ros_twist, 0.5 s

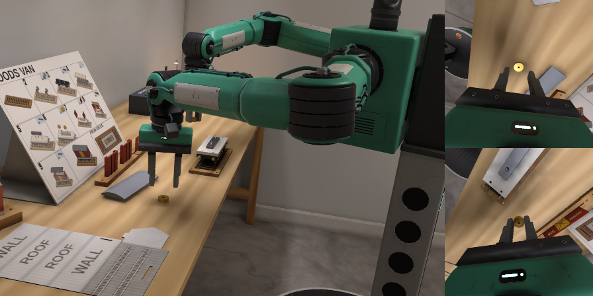R 509 186 98, 0 0 -100, 35 94 0, 24. L 364 541 52, 0 0 -100, 87 50 0, 41. Base. Camera -179 1354 463, 42 -85 -32, -88 -47 8

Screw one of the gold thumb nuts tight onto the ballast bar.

right_twist: {linear: {x: 0.001, y: 0.000, z: 0.045}, angular: {x: 0.00, y: 0.00, z: 0.00}}
right_gripper: {position: 0.019}
left_twist: {linear: {x: 0.001, y: 0.000, z: 0.000}, angular: {x: 0.00, y: 0.00, z: 0.00}}
left_gripper: {position: 0.041}
cmd_vel: {linear: {x: 0.000, y: 0.000}, angular: {z: 0.000}}
